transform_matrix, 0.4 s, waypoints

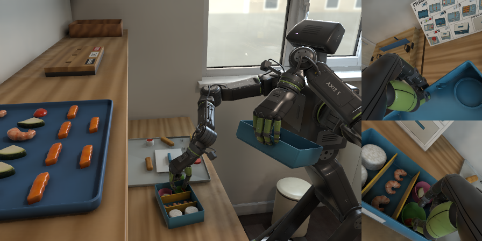R 556 51 43, 2 0 -100, 99 14 2, 10, tips 14 30 124, 15 66 125, 7 44 70, -10 41 63, -21 40 57. L 380 332 373, -1 0 -100, -90 -43 1, 0, tips 15 -40 124, 21 -52 125, 4 -53 125, -12 -52 121, -28 -51 109. Base. Camera 743 1004 740, -18 -90 -40, -98 20 0
right matrix: -0.136 0.991 0.020 0.556 0.991 0.136 -0.004 0.051 -0.007 0.019 -1.000 0.043; gripper: 0.010; thumb: 0.014 0.030 0.124; index: 0.015 0.066 0.125; middle: 0.007 0.044 0.070; ring: -0.010 0.041 0.063; little: -0.021 0.040 0.057
left matrix: 0.429 -0.903 -0.006 0.380 -0.903 -0.429 0.000 0.332 -0.002 0.005 -1.000 0.373; gripper: 0.000; thumb: 0.015 -0.040 0.124; index: 0.021 -0.052 0.125; middle: 0.004 -0.053 0.125; ring: -0.012 -0.052 0.121; little: -0.028 -0.051 0.109
base: 0.000 0.000 0.000

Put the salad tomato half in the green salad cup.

right matrix: -0.136 0.991 0.020 0.556 0.991 0.136 -0.004 0.051 -0.007 0.019 -1.000 0.047; gripper: 0.012; thumb: 0.015 0.028 0.124; middle: 0.007 0.044 0.072; ring: -0.010 0.041 0.065; little: -0.021 0.039 0.057
left matrix: 0.428 -0.904 -0.013 0.381 -0.904 -0.428 0.007 0.332 -0.012 0.009 -1.000 0.373; thumb: 0.019 -0.072 0.108; index: 0.019 -0.030 0.113; middle: 0.005 -0.049 0.123; ring: -0.012 -0.049 0.120
